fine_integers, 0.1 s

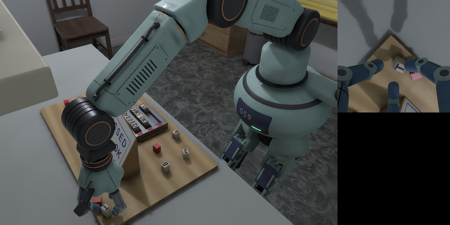R 630 51 861, 0 0 -100, 24 -97 0, 35, tips 0 -25 147, 22 13 147, -22 12 146. Base. Camera 723 435 1429, -45 -64 -62, -82 58 0
63035,5094,86110,-31186,-3742,-54,3498,0,-2523,14661,2227,1319,14663,-2214,1237,14610,0,0,0

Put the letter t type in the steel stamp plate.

63174,5118,85610,-31169,-3878,-54,3562,0,-2558,14687,2277,1332,14644,-2237,1259,14621,3,-19,0
